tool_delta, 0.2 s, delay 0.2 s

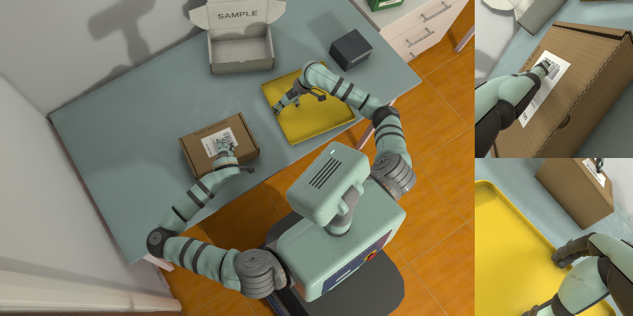R 156 1459 730, 2 100 1, -92 2 -38, 70, tips 13 -2 105, 17 80 105, 3 80 105. L -71 1396 490, 2 100 -7, 26 -7 -96, 25, tips 47 -87 62, 23 -121 82, 3 -127 88. Base. Camera 2256, -2 94 34, 100 2 0

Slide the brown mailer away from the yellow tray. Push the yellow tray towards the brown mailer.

R498538501501500503501t500500500i500500500m501501500 L499509517500501500501t500500501i500501501m500498498 B500500500
